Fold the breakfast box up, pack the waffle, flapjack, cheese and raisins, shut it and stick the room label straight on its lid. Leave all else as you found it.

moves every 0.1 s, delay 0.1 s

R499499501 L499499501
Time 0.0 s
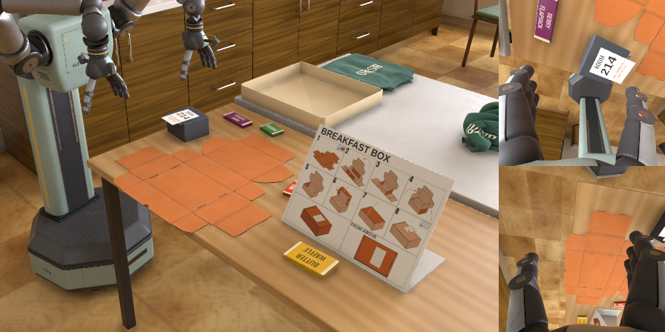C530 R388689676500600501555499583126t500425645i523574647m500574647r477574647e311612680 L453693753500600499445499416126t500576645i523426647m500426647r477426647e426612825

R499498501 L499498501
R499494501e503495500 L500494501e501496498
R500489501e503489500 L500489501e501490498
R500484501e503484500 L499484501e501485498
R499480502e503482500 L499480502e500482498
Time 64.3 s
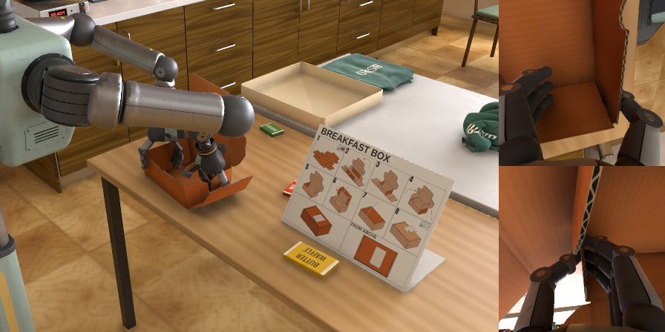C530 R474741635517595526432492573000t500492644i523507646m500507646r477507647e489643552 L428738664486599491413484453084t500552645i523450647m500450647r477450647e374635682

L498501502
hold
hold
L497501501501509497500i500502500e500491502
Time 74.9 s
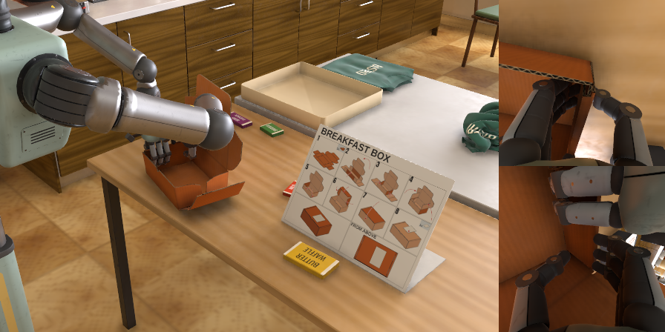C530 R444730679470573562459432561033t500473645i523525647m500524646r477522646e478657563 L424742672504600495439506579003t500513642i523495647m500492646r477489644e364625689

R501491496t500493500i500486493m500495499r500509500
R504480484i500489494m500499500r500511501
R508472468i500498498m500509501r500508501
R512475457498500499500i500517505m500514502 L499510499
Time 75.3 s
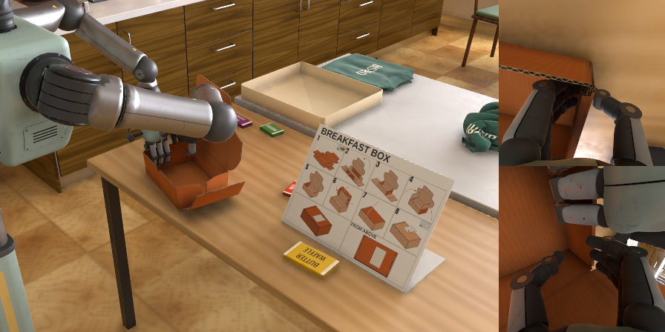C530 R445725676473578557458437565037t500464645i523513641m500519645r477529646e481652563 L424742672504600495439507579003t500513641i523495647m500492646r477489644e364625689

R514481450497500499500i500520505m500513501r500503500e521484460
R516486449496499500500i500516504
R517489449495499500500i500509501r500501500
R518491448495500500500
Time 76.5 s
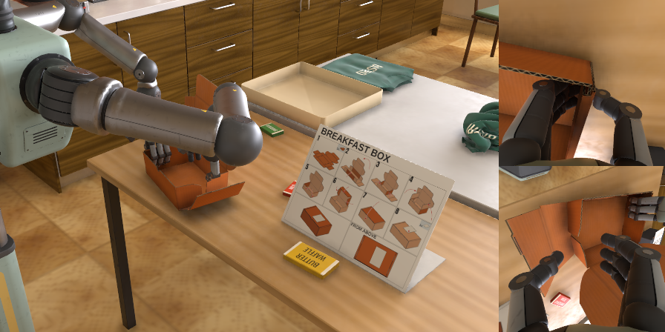C530 R468711610474586545457448574053t500464645i523535646m500535647r477535646e492635504 L424742672504600495439506579003t500513641i523495647m500492646r477489644e364625689

R521507451
R517506460
R513505468
R507503483
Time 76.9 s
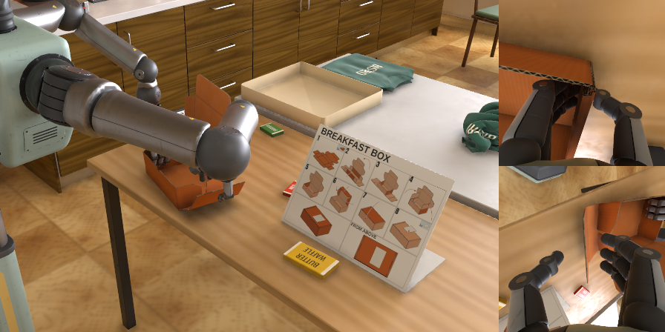C530 R477713589474586544457449574053t500464645i523535646m500535647r477535646e486630486 L424742672504600495439506579003t500513641i523495647m500492646r477489644e364625689

hold
hold
hold
hold
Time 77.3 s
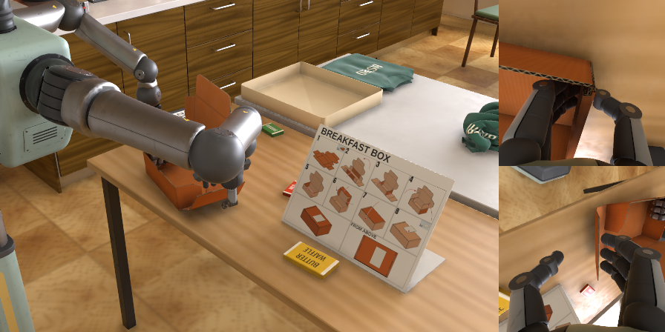C530 R479714584474586544456449574053t500464645i523535646m500535647r477535646e484629482 L424742672504600495439506579003t500513641i523495647m500492646r477489644e364625689

hold
hold
R499500502
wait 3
R501514494
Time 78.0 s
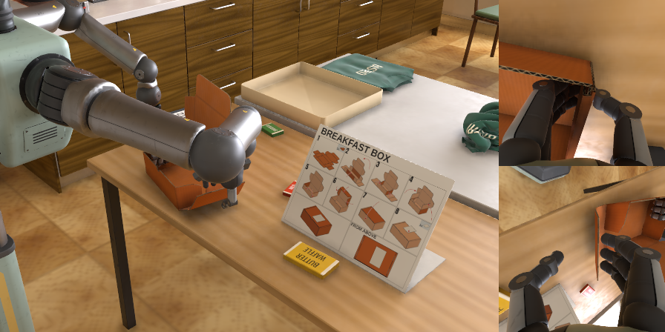C530 R479714585474586544456449574053t500464645i523535646m500535647r477535646e485629483 L424742672504600495439506579003t500513641i523495647m500492646r477489644e364625689

R503528490
R499535497499500500500
R493536508497500499500e508513519
R490530515497500498500
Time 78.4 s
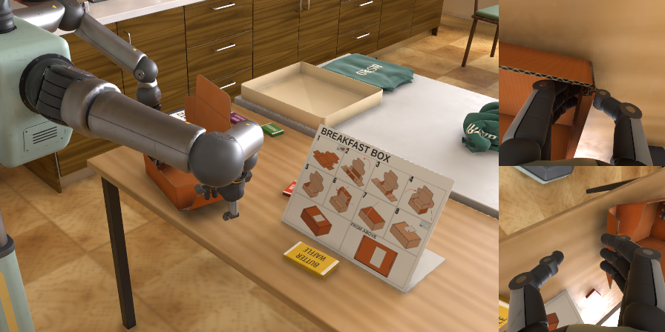C530 R479724583474586543457449575053t500464645i523535646m500535647r477535646e484632483 L424742672504600495439506579003t500513641i523495647m500492646r477489644e364625689

R490521517498500498500
R487512517501500500500
R485502518504500502500
R484495519505500503500
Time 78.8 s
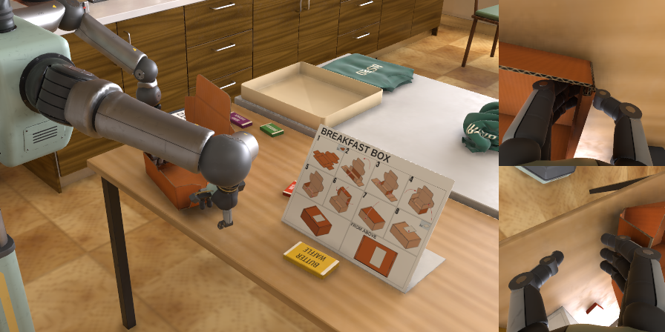C530 R474734590475587542456451575053t500464645i523535646m500535647r477535646e487638492 L424742672504600495439506579003t500513641i523495647m500492646r477489644e364625689

R485492520504500502500
R487488519
R488485520
R487484523
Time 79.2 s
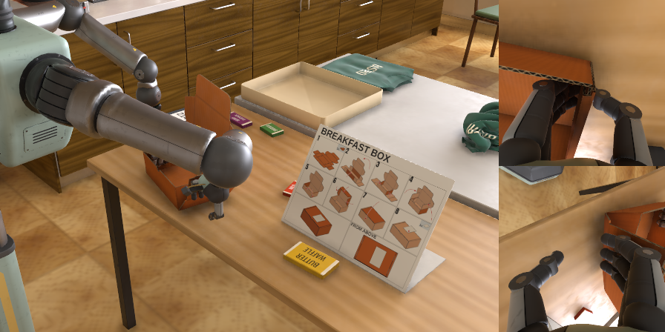C530 R468730598473584546457446573053t500464645i523535646m500535647r477535646e489640496 L424742672504600495439506579003t500513641i523495647m500492646r477489644e364625689

R486485526
R484487528i500500501
R484491529
R484496527501500500500e505504527
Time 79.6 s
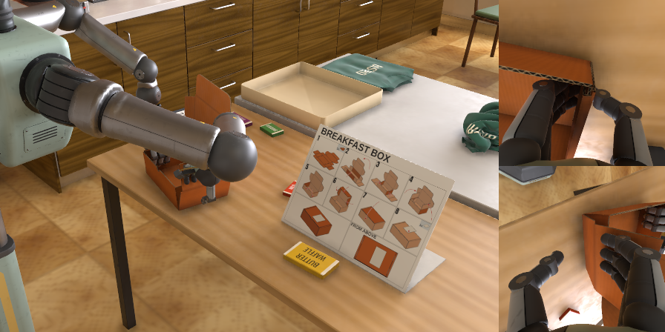C530 R462725608472584546457446573053t500464645i523535646m500534647r477535646e491641503 L424742672504600495439506579003t500513641i523495647m500492646r477489644e364625689

R487500523i500501500
R492501514
R497500505m500501500
hold
